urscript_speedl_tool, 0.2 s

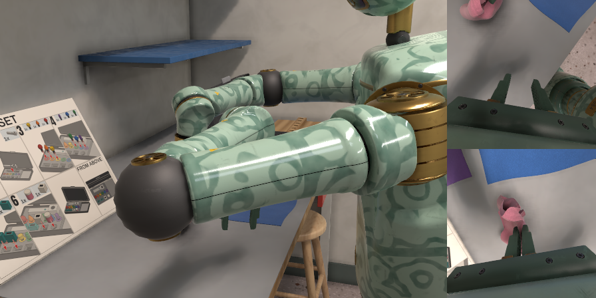R -82 398 985, -9 100 3, 94 9 -31, 4. L 25 379 839, -5 93 36, 100 2 8, 42. Base. Camera 469, 0 27 96, 100 1 0

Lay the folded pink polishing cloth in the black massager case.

speedl(in_tool([0.000, 0.000, 0.000, 0.00, 0.00, 0.00]), a=5) # right
rq_move(255) # right
speedl(in_tool([0.014, -0.010, 0.016, 0.08, 0.32, -0.33]), a=5) # left
rq_move(158) # left
set_base([0.000, 0.000, 0.00])
